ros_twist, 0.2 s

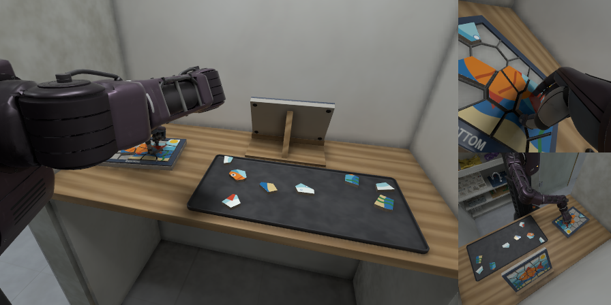R 582 -98 862, 4 -2 -100, 99 -13 4, 24, tips 13 14 105, 12 64 105, 5 38 53, -9 36 47, -18 35 42. Base. Camera -230 -351 1307, 87 -1 -50, -1 -100 0

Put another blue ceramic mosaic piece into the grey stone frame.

twist: {linear: {x: 0.001, y: -0.002, z: -0.004}, angular: {x: 0.00, y: 0.00, z: 0.00}}
gripper: {position: 0.028}
thumb: {thumb_x: 0.001, thumb_y: -0.032, thumb_z: 0.000}
index: {index_x: 0.002, index_y: 0.033, index_z: 0.001}
middle: {middle_x: 0.000, middle_y: 0.000, middle_z: 0.000}
ring: {ring_x: 0.001, ring_y: -0.005, ring_z: 0.000}
little: {little_x: 0.000, little_y: 0.000, little_z: 0.000}
cmd_vel: {linear: {x: 0.000, y: 0.000}, angular: {z: 0.00}}
